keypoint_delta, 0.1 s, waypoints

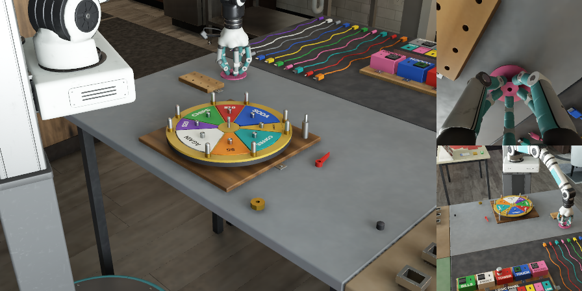R 35 706 1742, 0 100 0, 89 0 46, 27, tips 0 -21 147, 21 -7 146, 13 18 146, -13 18 147, -20 -6 146. Base. Camera 725, -1 50 87, 100 2 0

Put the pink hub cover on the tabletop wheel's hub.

R499460471515500505489500491t500512494i485507493m490486491r511487492l513502493
